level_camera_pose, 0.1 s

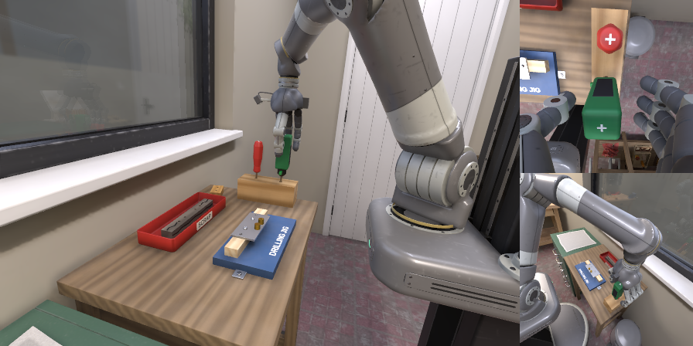R 82 161 824, -1 100 0, 31 0 95, 88, tips 0 -56 176, 30 55 178, 0 55 178, -30 55 178. Camera 1200, 1 29 96, 100 -5 0
R520540456499600500531500595088t500500500i500500500m500500500r500500500

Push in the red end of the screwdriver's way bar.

R521526455499600501531499595090t500499500i500501500r500501500
